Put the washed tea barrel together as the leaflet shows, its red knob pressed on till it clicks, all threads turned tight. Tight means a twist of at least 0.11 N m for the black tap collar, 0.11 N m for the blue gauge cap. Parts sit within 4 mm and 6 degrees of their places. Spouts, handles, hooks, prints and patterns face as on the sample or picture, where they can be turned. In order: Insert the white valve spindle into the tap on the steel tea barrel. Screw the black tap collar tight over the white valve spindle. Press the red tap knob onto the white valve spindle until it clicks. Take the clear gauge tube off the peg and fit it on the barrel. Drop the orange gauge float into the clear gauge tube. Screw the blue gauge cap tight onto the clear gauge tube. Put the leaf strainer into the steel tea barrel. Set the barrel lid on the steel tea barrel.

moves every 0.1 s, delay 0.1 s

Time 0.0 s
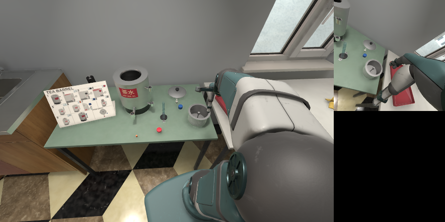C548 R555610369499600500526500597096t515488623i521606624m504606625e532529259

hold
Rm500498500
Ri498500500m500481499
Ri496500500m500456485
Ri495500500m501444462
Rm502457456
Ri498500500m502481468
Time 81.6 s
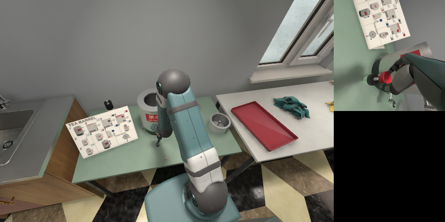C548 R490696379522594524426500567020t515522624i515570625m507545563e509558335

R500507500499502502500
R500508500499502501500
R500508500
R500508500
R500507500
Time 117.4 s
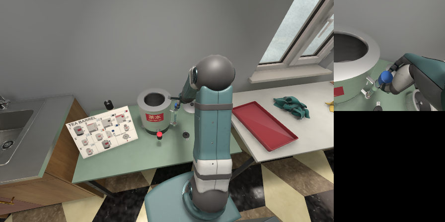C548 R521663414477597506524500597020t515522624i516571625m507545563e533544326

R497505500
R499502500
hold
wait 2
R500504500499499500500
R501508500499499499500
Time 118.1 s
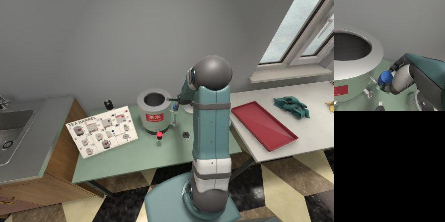C548 R520664414477597506523500597020t515522624i516571625m507545563e532545327

R501510500
R500509500
R500509500
R500508500
R500505500
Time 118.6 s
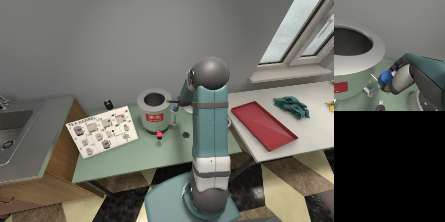C548 R520669414478597505522500597020t515522624i516571625m507545563e532548330

hold
R500503500t502514497
hold
hold
Rt501507499i501494499
Rt499500500i500499500
Rt500498500i500502500
Rt500497500i500503500
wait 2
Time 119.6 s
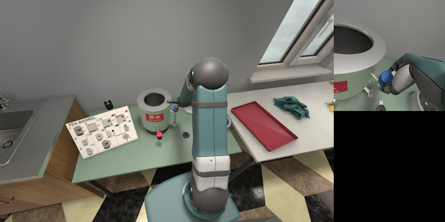C548 R520670414478597505523500597024t515520624i516573625m507545563e532548331

R494499497500499500500m500499503
R483498493500496500500m500500506
R485497493i499500500m500500506
R499498498500500500500m500500505
R512499500500503500500
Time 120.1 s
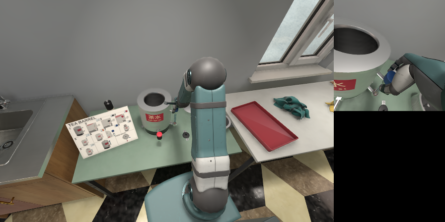C548 R515670412478597504519500598027t515518624i515577625m507544568e530548330

R517500498500503500500i500496500
R517500493500503500500i500495500
R516500488500503500500i501494500
R514500497500503500500i501493499
R510500516500502500500i501493499
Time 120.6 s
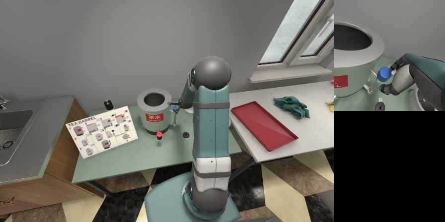C548 R522670410478597505524500597027t515518624i515578626m507544571e533547329

R502500522i500497499
R493501512500499500500i500502500m500500502
R486500502500497500500i500503501
R483499502501497500500
R484500507501497500500t503503500i500502500
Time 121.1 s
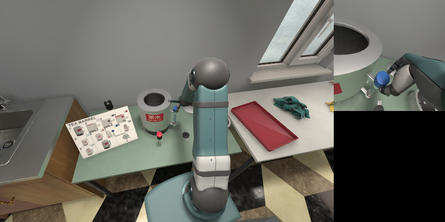C548 R521670415478597505524501597028t513516624i516573625m507544572e532549332

R485501512500497500500t503505500
R488500503500497500500
R491500484t501507500
R498500477t500503499m500500501
R507499488500501500500t499500500
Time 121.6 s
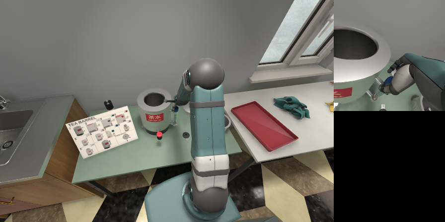C548 R515670415478597504519500598025t516519625i516575625m507544572e530549331

R514500498500503500500t499498500
R517501499500504500500t499498500
R518500493500504500500i499497500
R516500488500503500500i499496500
R513500497499503500500i499494500
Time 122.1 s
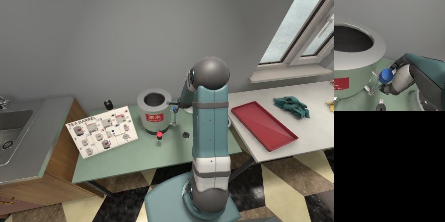C548 R521670411478597506523500597028t516519624i515579625m507544573e532547329

R510500517i500494500
R503501523i500498500m500500501
R493501512500498500500i501501500
R486499502501497500500
R483499502501497500500
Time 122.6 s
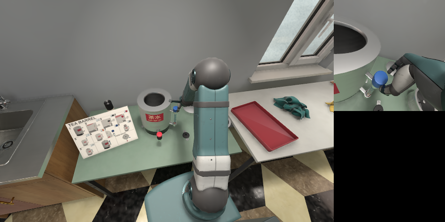C548 R524670415478597505526501597027t514517624i515573625m507544574e533549331

R483501507500497500500t503503500i500501500
R485501512500497500500t503504500
R488500503t502506500
R491499484501498500500t501507500
R498499477t500504500
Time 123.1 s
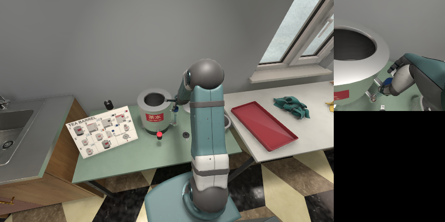C548 R515670417478597504520500598028t516517624i515575625m507544574e530550333

R507499488500501500500t499500500
R514501498499503500500
R517501499499504500500t499498500
R517500493500504500500t499499500i499497500
R516500488500503500500i499496500
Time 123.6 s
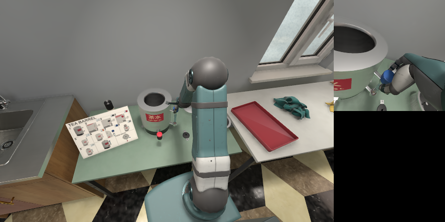C548 R519670412478597505522500598027t516519624i516578626m507544574e532548329

R513501497500503500500
R509501517i501494499
R502500523i501498500
R493500512500498500500i500501500
R486500502500497500500
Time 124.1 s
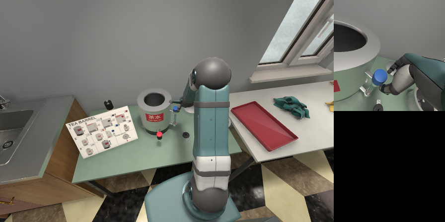C548 R524670415478597506526500597025t515518624i515573625m507544574e534549331

R483500502500497500500
R483500507500497500500t503503500
R485500512501497500500t503504500
R488500503501498500500t502506500
R491500484500498500500
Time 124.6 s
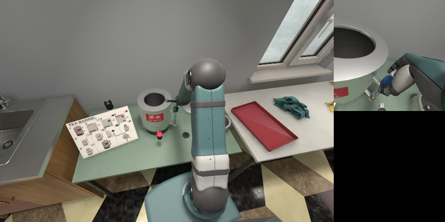C548 R517670417478597504520500598030t515514625i515575625m507544574e531550333

R498500477500499500500
R507499488500501500500t499500500
R514500498500503500500t499499500
R518501499500504500500
R518500493500504500500i500496500
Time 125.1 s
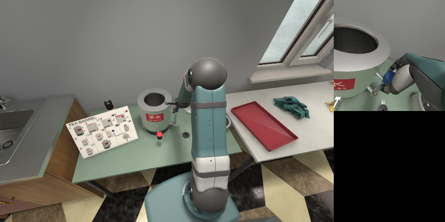C548 R517670412478597505521500598026t516520625i515578626m507544574e531548330

R516500488500503500500t500499500
R513500497500503500500i501495499
R509500517i501494499
R502500523i500498500
R493501512499498500500i500501500
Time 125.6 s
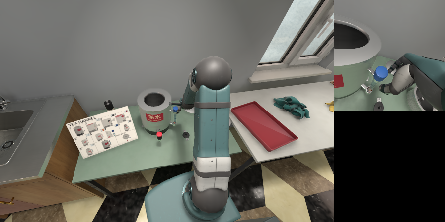C548 R524670413478597506526500597025t515519625i515574625m507544574e534548331

R486500502500497500500
R483500502501497500500t502503500
R483500507500497500500i500501500
R485500512500497500500t503504499
R488500503t502506499
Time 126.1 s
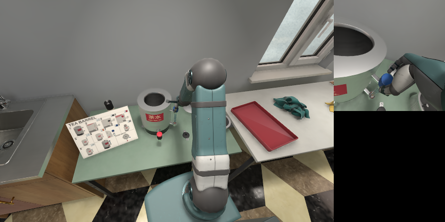C548 R518671416478597504521500598030t514515625i515575625m507544574e531550333

R491500484500498500500t501507499
R498500477500499500500
R507499488501501500500t499500500
R514500498500503500500t499498500
R517501498499504500500
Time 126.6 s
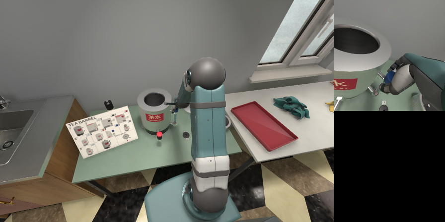C548 R516670412478597505519499598025t516520624i516577625m507544574e531548331

R515500496i499497500
Ri499496500
Ri499495500
Ri500494500
hold
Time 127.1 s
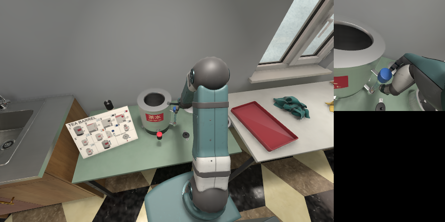C548 R521671411478597505523500597027t516518624i514578626m507544574e532548330

R504500496500501500500
R508500491500502500500i501494499
R510501498500502500500
R509501516500502500500
R502500522i501499500
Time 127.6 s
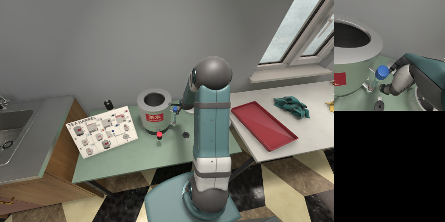C548 R524671410478597506525500597025t516518624i515573625m507544574e534547330

R492500512500499500500i500503500
R486500502500497500500
R483499502501496500500
R483500507500497500500t503504501
R485501512500497500500
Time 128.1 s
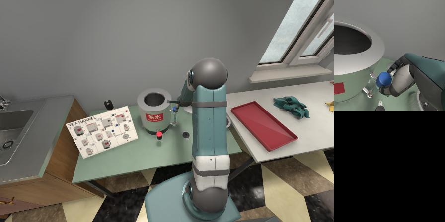C548 R521671416478597505523500597028t513516624i515574625m507544574e532549333

R488500503t502506500
R491500484500498500500t500507500
R498500477500499500500t499503499
R508499488501501500500t499500500
R514500498500503500500t499498500
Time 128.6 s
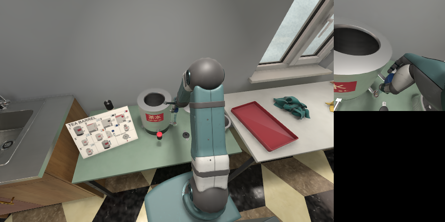C548 R514671413478597504519500598024t516520625i515575625m507544574e530548331

R517501498499504500500
R518500493500504500500i500497500
R516500488500503500500i500496500
R513501497500503500500i500495500
R510501516i500494500
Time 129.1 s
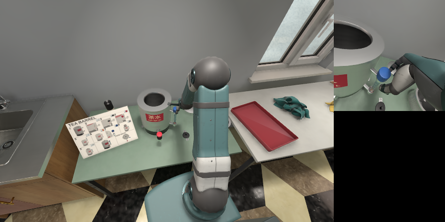C548 R522671410478597506524500597027t515519625i515578625m507544574e533547330

R503500523i500498500
R493500512499498500500i500501500
R486500502500497500500
R483499502501497500500
R483500507500497500500t504502500
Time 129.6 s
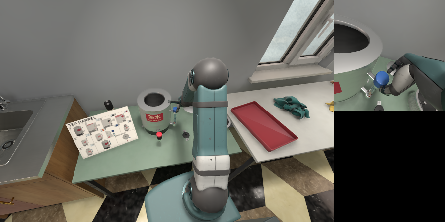C548 R521671415478597505524500597027t512517625i515575625m507544574e533549332

R484500512500497500500t506504500
R487500507t506504499i500502500
R491500495501499500500t505506499
R500500488t502504499
R510499489500502500500t499500500
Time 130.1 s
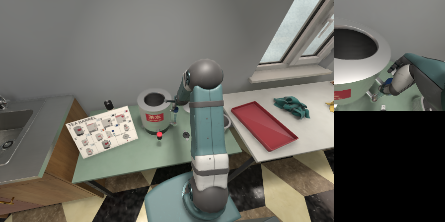C548 R515671417478597504519500598027t517518624i515576625m507544574e530550333

R513499494499500498500t498499501
R509500499499494494500t498498501
R504500500499489491500
R500500500499486490500
R499499500499489492500
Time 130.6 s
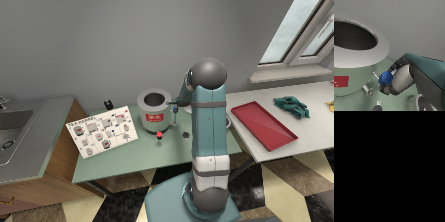C548 R519671414485599502512500599028t516517625i515577625m507544574e531549331

R500500500499494496500
R500500500
R500500500500500500500
Rt500506500i500495500
hold
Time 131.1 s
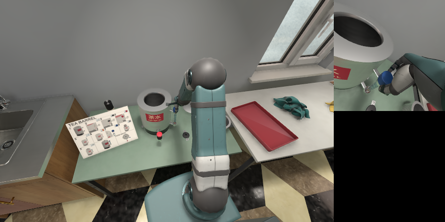C548 R519671414492600500502500600028t515517625i515577625m507544574e531549332

Rt500506500i500495500
Rt500502500i500495500
Ri500499500
Rt500512498i501489498m500500498
Rt502523494i503479494m500500497
Rt503530490i504473490
Ri504473491m500500497
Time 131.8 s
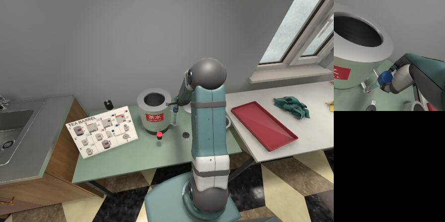C548 R519671414492600500502500600019t515523624i516570625m507544572e531549332

R500500500t503530490i504472490m500500497
R500500500500503502500m500500497
R501500500500507505500m500500497
R501500500501510507500
R501500500501511508500m500500497
R502500500501511508500
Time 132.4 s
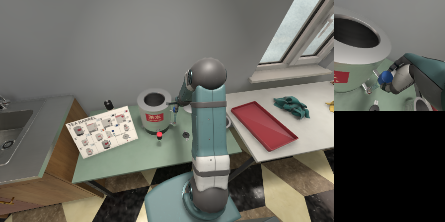C548 R519671414486599501510500599018t513524624i517570625m507544567e531549332

R502500499502511508500t508529490m500500497
R502500499503511509500
R502501499503511509500
R502500499503511509500t509529490m500501498
R502500499503511509500
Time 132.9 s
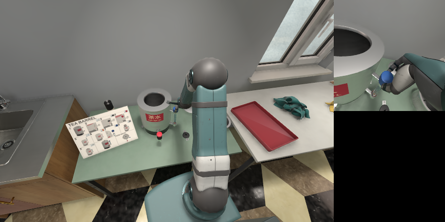C548 R519671414472596509530500595018t512524624i518570625m507544564e532549332

R502500500503508507500
Rt510529491
R501500500
Rt512529491
hold
Rt507515497i500485497
